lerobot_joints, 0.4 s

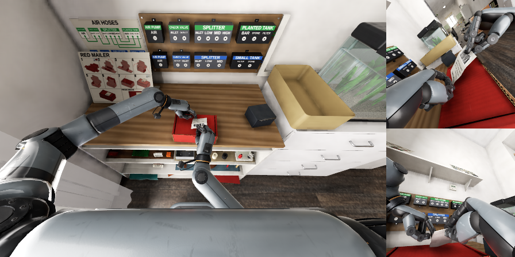R joints -18 14 -48 119 74 51 -56, 472 -30 933, 93 20 -30, 36 -47 81, 0, tips 16 38 124, 24 48 124, 6 44 67, -13 42 60. L joints 46 48 -55 96 94 -46 -40, 574 38 879, 4 -21 -98, -20 96 -21, 0, tips 35 -78 95, 28 -99 123, 6 -40 65, -13 -38 60. Torso joints 680. Base. Head 0 55. Camera 122 0 1424, 57 0 -82, 0 -100 0
{"right_j1.pos": -17.9, "right_j2.pos": 13.6, "right_j3.pos": -48.2, "right_j4.pos": 119.3, "right_j5.pos": 74.2, "right_j6.pos": 50.7, "right_j7.pos": -56.2, "right_grip.pos": 0, "right_thumb_x.pos": 15.6, "right_thumb_y.pos": 38.1, "right_thumb_z.pos": 123.7, "right_index_x.pos": 23.5, "right_index_y.pos": 47.6, "right_index_z.pos": 123.9, "right_middle_x.pos": 5.6, "right_middle_y.pos": 43.9, "right_middle_z.pos": 66.7, "right_ring_x.pos": -13.4, "right_ring_y.pos": 42.1, "right_ring_z.pos": 59.7, "left_j1.pos": 45.8, "left_j2.pos": 47.9, "left_j3.pos": -54.6, "left_j4.pos": 96.1, "left_j5.pos": 93.8, "left_j6.pos": -45.7, "left_j7.pos": -39.7, "left_grip.pos": 0, "left_thumb_x.pos": 35.2, "left_thumb_y.pos": -77.5, "left_thumb_z.pos": 94.6, "left_index_x.pos": 28.4, "left_index_y.pos": -98.7, "left_index_z.pos": 123.4, "left_middle_x.pos": 5.6, "left_middle_y.pos": -40.3, "left_middle_z.pos": 65.0, "left_ring_x.pos": -13.0, "left_ring_y.pos": -37.6, "left_ring_z.pos": 59.6, "t1.pos": 679.9, "forward.pos": 0.0, "left.pos": 0.0, "turn_left.pos": 0.0, "pan.pos": -0.1, "tilt.pos": 55.0}

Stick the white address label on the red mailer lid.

{"right_j1.pos": -15.7, "right_j2.pos": 12.8, "right_j3.pos": -47.8, "right_j4.pos": 114.8, "right_j5.pos": 73.4, "right_j6.pos": 51.6, "right_j7.pos": -53.2, "right_grip.pos": 0, "right_thumb_x.pos": 18.6, "right_thumb_y.pos": 45.3, "right_thumb_z.pos": 121.6, "right_index_x.pos": 23.5, "right_index_y.pos": 46.6, "right_index_z.pos": 122.9, "right_middle_x.pos": 5.6, "right_middle_y.pos": 43.9, "right_middle_z.pos": 66.8, "right_ring_x.pos": -13.5, "right_ring_y.pos": 42.1, "right_ring_z.pos": 59.8, "left_j1.pos": 48.1, "left_j2.pos": 49.2, "left_j3.pos": -55.3, "left_j4.pos": 99.6, "left_j5.pos": 91.3, "left_j6.pos": -47.9, "left_j7.pos": -34.3, "left_grip.pos": 0, "left_thumb_x.pos": 34.8, "left_thumb_y.pos": -77.0, "left_thumb_z.pos": 94.6, "left_index_x.pos": 29.0, "left_index_y.pos": -107.3, "left_index_z.pos": 121.4, "left_middle_x.pos": 5.6, "left_middle_y.pos": -39.9, "left_middle_z.pos": 65.4, "left_ring_x.pos": -12.8, "left_ring_y.pos": -37.6, "left_ring_z.pos": 59.7, "t1.pos": 680.1, "forward.pos": 0.0, "left.pos": 0.0, "turn_left.pos": 0.0, "pan.pos": -0.1, "tilt.pos": 55.0}
